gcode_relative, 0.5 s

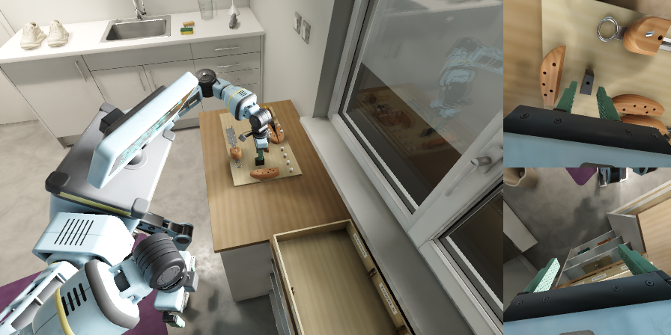R 362 -353 295, 0 0 -100, 0 100 0, 110. L 524 332 83, -2 0 -100, -22 98 0, 38. Base. Camera 544 -526 945, -5 67 -74, 100 4 -2

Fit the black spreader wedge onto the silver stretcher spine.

T2 G91 G1 X1.3 Y0.0 Z-3.3 A0.0 B-0.5 C1.0 S37.6
